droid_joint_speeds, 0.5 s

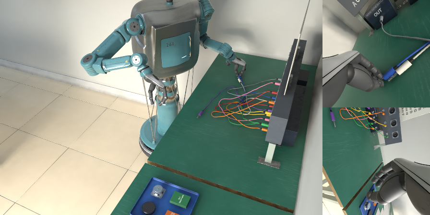R joints 32 66 -24 131 46 -68 -7, 484 -316 226, 38 -37 -85, 69 72 -1, 24, tips 15 27 124, 21 67 125, 4 66 125. L joints -27 12 11 134 -21 -87 66, 246 419 16, -4 6 -100, -36 -93 -4, 0, tips 14 -38 125, 22 -53 126, 4 -54 125. Torso joints 293. Base. Camera 1545 -815 1114, -70 35 -62, 47 88 -4

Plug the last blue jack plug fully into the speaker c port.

[0.00, -0.01, -0.01, 0.00, -0.01, -0.01, 0.00, 0.75, 0.000, 0.000, 0.000, 0.000, 0.000, 0.000, 0.000, 0.000, 0.000, -0.06, 0.23, 0.17, -0.10, 0.33, 0.23, -0.15, 1.00, 0.001, -0.002, -0.001, -0.001, 0.003, -0.001, 0.000, 0.004, 0.000, 0.002, 0.000, 0.000, 0.000]
